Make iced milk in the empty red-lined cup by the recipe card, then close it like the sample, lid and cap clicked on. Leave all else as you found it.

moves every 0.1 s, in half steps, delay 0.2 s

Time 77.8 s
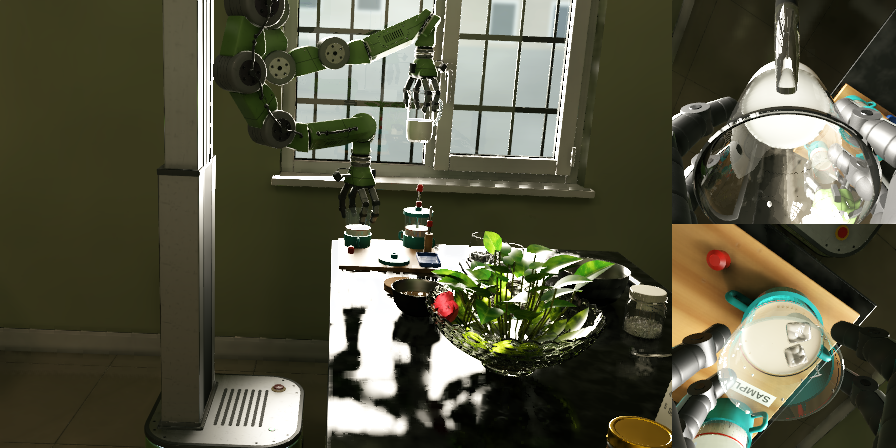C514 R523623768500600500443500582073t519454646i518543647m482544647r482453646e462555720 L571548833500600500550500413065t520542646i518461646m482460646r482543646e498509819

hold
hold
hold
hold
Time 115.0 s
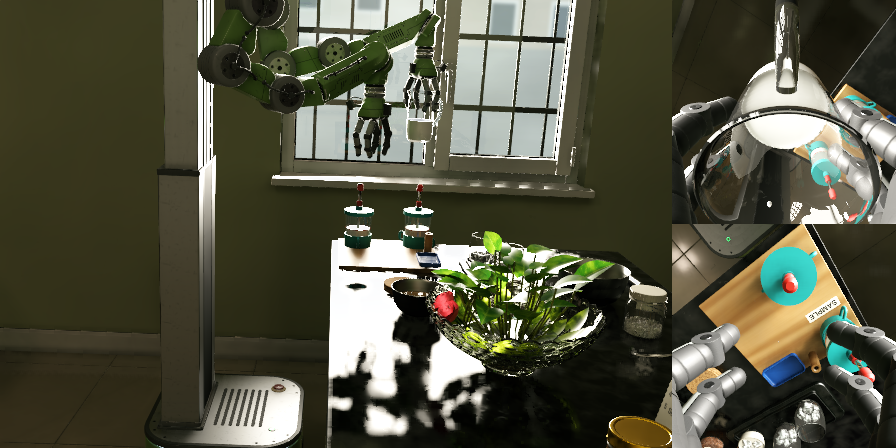C514 R530573760500600500552501585061t518462647i518538647m482538647r482462647e467533721 L571548833500600500550500413065t520542646i518461646m482460646r482543646e498509819

Li501547483m501547482r501451483
Li501547483m501547483r501451483
Li501547483m501547483r501451483
Li501547483m501547482r501451483 B496493499
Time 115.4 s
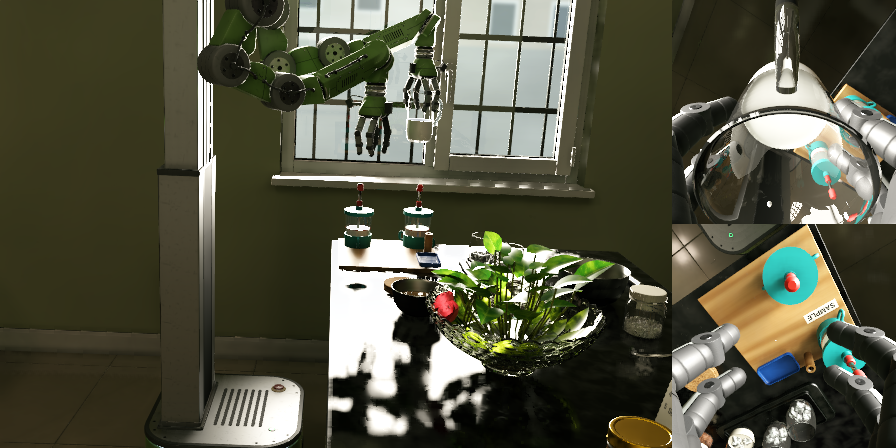C514 R530573760499600500550501587061t518462647i518538647m482538647r482462647e468532721 L571548833500600500550500413065t520542646i518461646m482460646r482543646e498509819

Li501547483m501547482r501451483 B488480496
R494498492502500499500 Li501547483m501547482r501451483 B479466493
Li501547483m501547482r501451483 B474457491
Li501547483m501547482r501451483 B473454490
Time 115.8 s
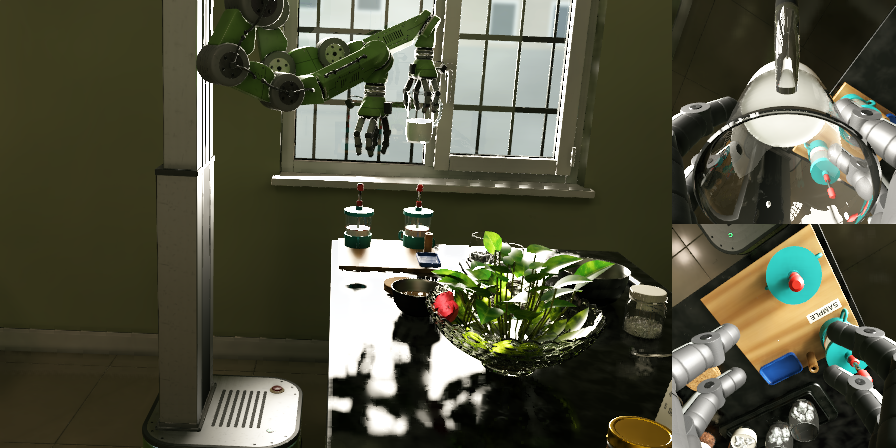C514 R529573758499600499550501586061t518462647i518538647m482538647r482462647e465532717 L570549831500600499550499413065t520542646i518461646m482460646r482543646e496508815

Li501547483m501547483r501451483 B474457491
Li501547483m501547483r501451483 B479465493
Li501547483m501547483r501451483 B487478496
Li501547483m501547483r501451483 B496492498
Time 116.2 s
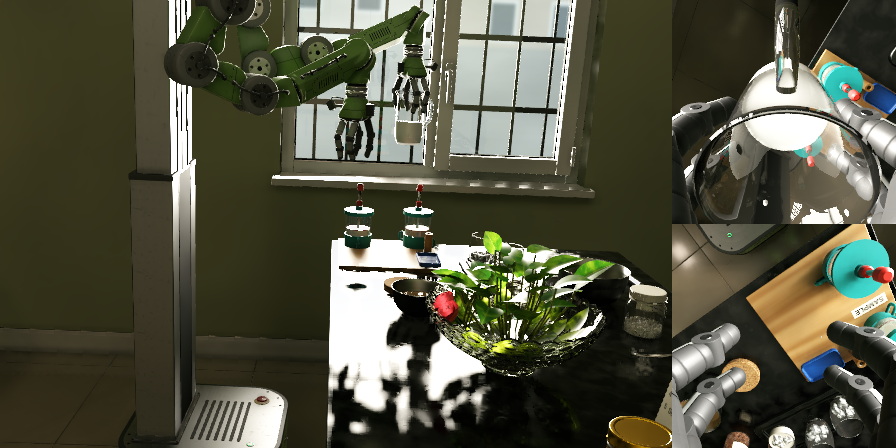C514 R515572732500600501553499585061t518462647i518538647m482538647r482462647e452533697 L558546803501600500547500412065t520542646i518461646m482460646r482543646e486508793

Li501547483m501547483r501451483 B504498495
Li501547483m501547482r501451483 B510496487
Li501547483m501547482r501451483 B515490477
Li501547483m501547482r501451483 B520483468
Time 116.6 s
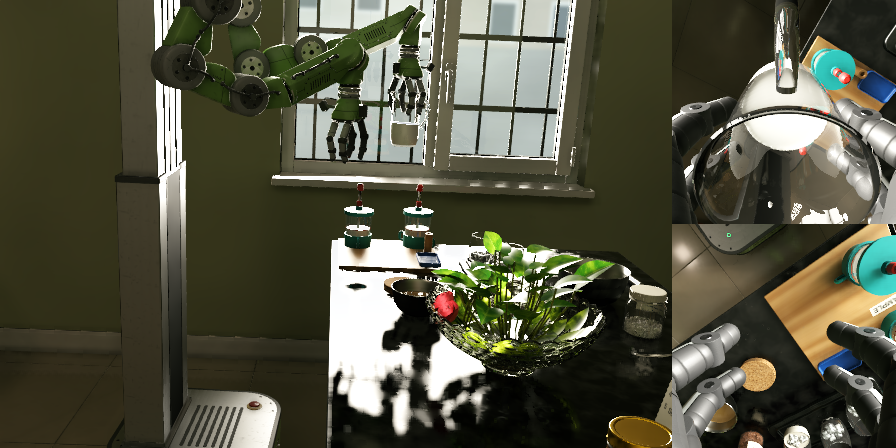C514 R513572727500600500554500584061t518462647i518538647m482538647r482462647e449533691 L557547798500600500546500411065t520542646i518461646m482460646r482543646e485509787

Li501547483m501547483r501451483 B526477460
Li501547483m501547483r501451483 B531473452
Li501547483m501547482r501451483 B535470445
Li501547483m501547482r501451483 B539467439
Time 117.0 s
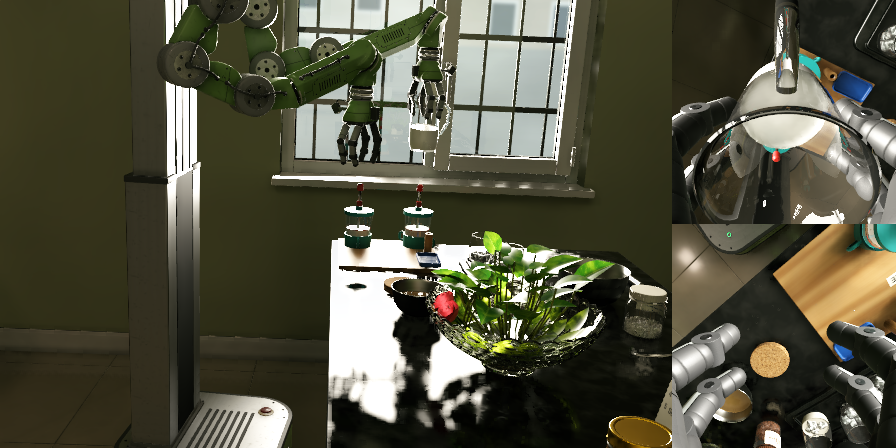C514 R520572712500600500561500579061t518462647i518538647m482538647r482462647e453533680 L571547778500600499538499407065t520542646i518461646m482460646r482543646e497508773

Li501547483m501547482r501451483 B542464434
Li501547483m501547483r501451483 B545461429
Li501547483m501547483r501451483 B547459424
Li501547483m501547482r501451483 B549457421
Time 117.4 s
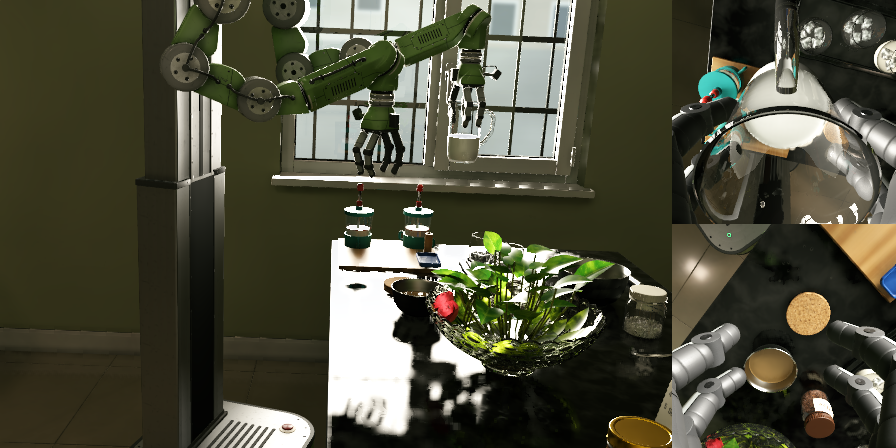C514 R531573677500600500575500566061t518462647i518538647m482538647r482462647e459533659 L593548733500600499520500402065t520542646i518461646m482460646r482543646e519509741

Li501547483m501547482r501451483 B550456420
Li501547483m501547482r501451483 B550455420
Li501547483m501547483r501451483 B550455419
Li501547483m501547483r501451483 B550456421
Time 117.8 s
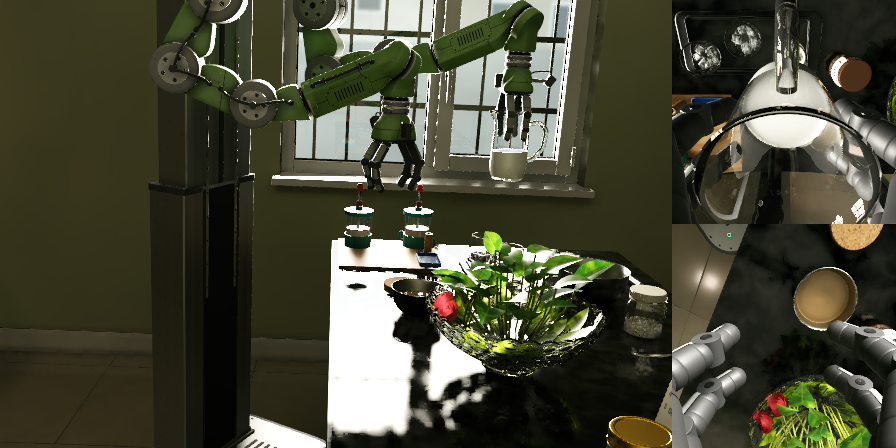C514 R534573629500600500588500547061t518462647i518538647m482538647r482462647e459533629 L607548669500600500496500400065t520542646i518461646m482460646r482543646e538508696

Li501547483m501547482r501451483 B548458423
Li501547483m501547482r501451483 B546460427
Li501547483m501547482r501451483 B543463431
Li501547483m501547483r501451483 B540466436
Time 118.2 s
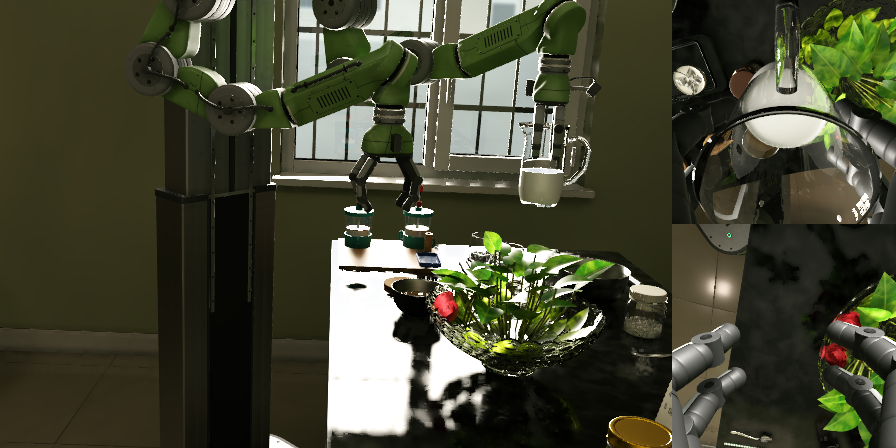C514 R526573582500600500597500524061t518462647i518538647m482538647r482462647e453533600 L607548603500600500472500404065t520542646i518461646m482460646r482543646e545508646

Li501547483m501547483r501451483 B537469442
Li501547483m501547483r501451483 B533472449
Li501547483m501547482r501451483 B528477456
Li501547483m501547482r501451483 B523482465
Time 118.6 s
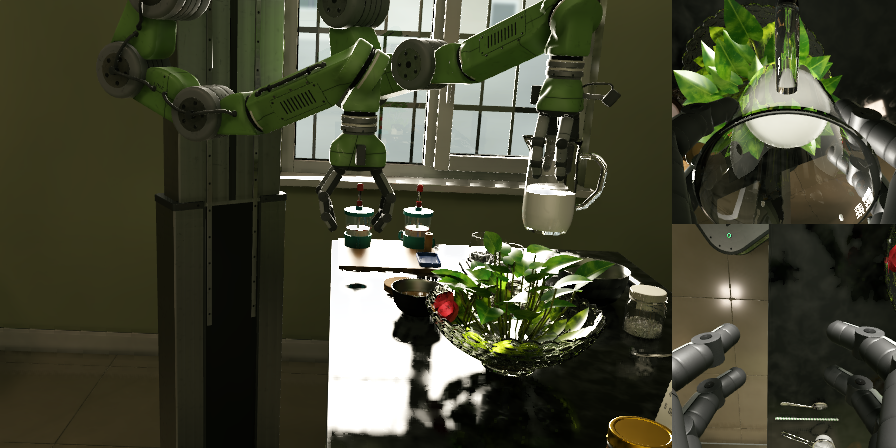C514 R511573546500600501600500505061t518462647i518538647m482538647r482462647e443533578 L594548551500600500454500411065t520542646i518461646m482460646r482543646e542508605

Li501547483m501547483r501451483 B517486474
Li501547483m501547483r501451483 B512490482
Li501547483m501547483r501451483 B506496491
Li501547483m501547482r501451483
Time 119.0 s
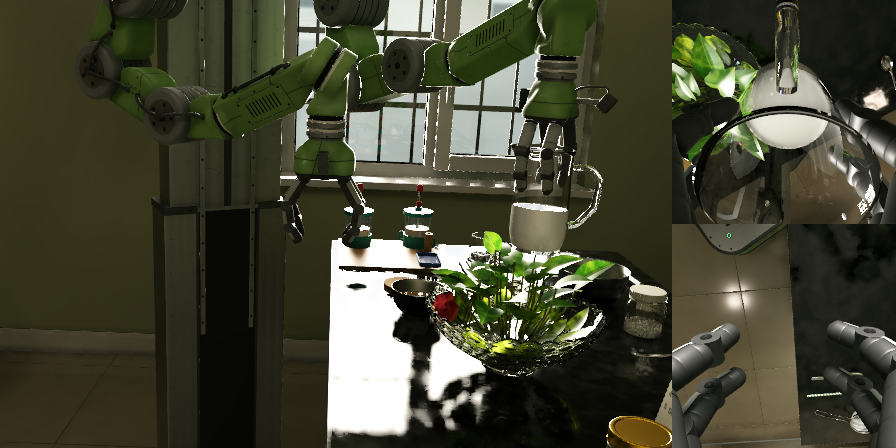C514 R498573527500600501600500493061t518462647i518538647m482538647r482462647e435533567 L582548522500600500444500417065t520542646i518461646m482460646r482543646e537508582

Li501547483m501547482r501451483
Li501547483m501547483r501451483
Li501547483m501547483r501451483
Li501547483m501547483r501451483
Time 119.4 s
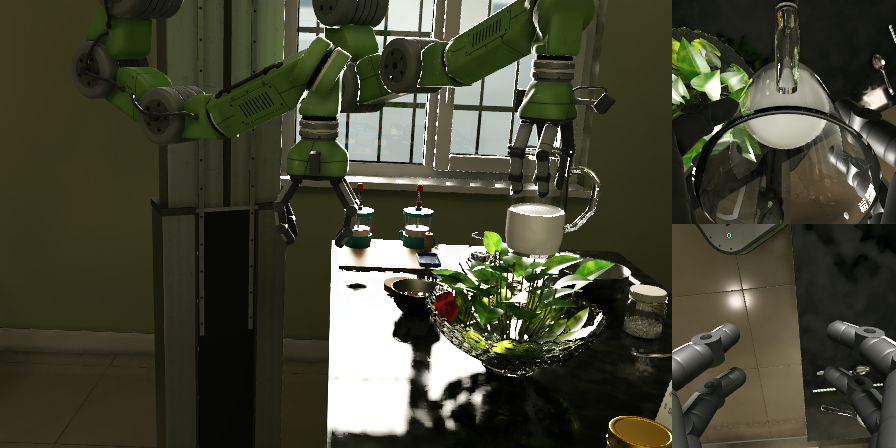C514 R497573525500600500600500492061t518462647i518538647m482538647r482462647e435533565 L580547519500600500443500418065t520542646i518461646m482460646r482543646e536509579

Li501547483m501547482r501451483
Li501547483m501547482r501451483
Li501547483m501547483r501451483
Li501547483m501547483r501451483
